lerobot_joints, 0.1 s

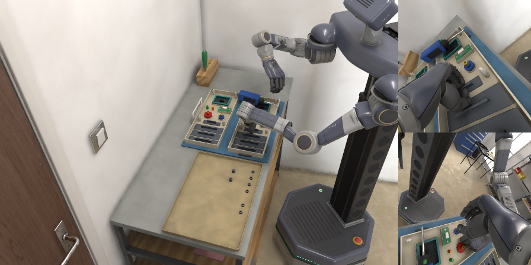R joints 100 65 -73 120 116 -109 -74, 238 -286 191, 3 3 -100, -21 98 3, 20, tips 15 29 124, 21 64 126, 4 64 125, -12 65 121, -28 67 109. L joints -27 55 -49 44 74 -75 -74, 367 -234 7, 0 -1 -100, 60 80 -1, 4, tips 18 -33 104, 18 -60 108, 7 -43 72, -10 -40 64, -21 -40 58. Torso joints 590. Base. Camera 980 1013 1228, -20 -72 -66, -95 31 -5
{"right_j1.pos": 100.4, "right_j2.pos": 64.9, "right_j3.pos": -72.6, "right_j4.pos": 119.5, "right_j5.pos": 116.1, "right_j6.pos": -109.2, "right_j7.pos": -74.4, "right_grip.pos": 21, "right_thumb_x.pos": 15.2, "right_thumb_y.pos": 29.4, "right_thumb_z.pos": 124.4, "right_index_x.pos": 20.8, "right_index_y.pos": 64.1, "right_index_z.pos": 125.7, "right_middle_x.pos": 4.0, "right_middle_y.pos": 64.4, "right_middle_z.pos": 125.3, "right_ring_x.pos": -12.2, "right_ring_y.pos": 65.1, "right_ring_z.pos": 121.2, "right_little_x.pos": -27.5, "right_little_y.pos": 66.5, "right_little_z.pos": 109.2, "left_j1.pos": -27.2, "left_j2.pos": 55.5, "left_j3.pos": -48.8, "left_j4.pos": 43.6, "left_j5.pos": 74.1, "left_j6.pos": -75.0, "left_j7.pos": -74.4, "left_grip.pos": 4, "left_thumb_x.pos": 17.9, "left_thumb_y.pos": -32.8, "left_thumb_z.pos": 104.4, "left_index_x.pos": 18.1, "left_index_y.pos": -60.1, "left_index_z.pos": 107.8, "left_middle_x.pos": 6.7, "left_middle_y.pos": -43.5, "left_middle_z.pos": 72.3, "left_ring_x.pos": -9.7, "left_ring_y.pos": -40.4, "left_ring_z.pos": 64.1, "left_little_x.pos": -20.9, "left_little_y.pos": -39.7, "left_little_z.pos": 58.1, "t1.pos": 589.7, "forward.pos": 0.0, "left.pos": 0.0, "turn_left.pos": 0.0}

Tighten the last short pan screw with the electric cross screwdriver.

{"right_j1.pos": 100.1, "right_j2.pos": 67.2, "right_j3.pos": -73.7, "right_j4.pos": 117.9, "right_j5.pos": 117.0, "right_j6.pos": -108.0, "right_j7.pos": -73.8, "right_grip.pos": 30, "right_thumb_x.pos": 15.2, "right_thumb_y.pos": 22.4, "right_thumb_z.pos": 124.4, "right_index_x.pos": 20.8, "right_index_y.pos": 71.1, "right_index_z.pos": 125.7, "right_middle_x.pos": 4.0, "right_middle_y.pos": 71.4, "right_middle_z.pos": 125.3, "right_ring_x.pos": -12.2, "right_ring_y.pos": 72.1, "right_ring_z.pos": 121.2, "right_little_x.pos": -27.5, "right_little_y.pos": 73.5, "right_little_z.pos": 109.2, "left_j1.pos": -27.2, "left_j2.pos": 55.5, "left_j3.pos": -48.8, "left_j4.pos": 43.5, "left_j5.pos": 74.1, "left_j6.pos": -75.1, "left_j7.pos": -74.4, "left_grip.pos": 5, "left_thumb_x.pos": 17.0, "left_thumb_y.pos": -31.3, "left_thumb_z.pos": 106.6, "left_index_x.pos": 18.0, "left_index_y.pos": -59.3, "left_index_z.pos": 107.4, "left_middle_x.pos": 6.6, "left_middle_y.pos": -43.7, "left_middle_z.pos": 71.8, "left_ring_x.pos": -10.0, "left_ring_y.pos": -40.4, "left_ring_z.pos": 63.3, "left_little_x.pos": -21.0, "left_little_y.pos": -39.7, "left_little_z.pos": 57.8, "t1.pos": 588.0, "forward.pos": 0.0, "left.pos": 0.0, "turn_left.pos": 0.0}
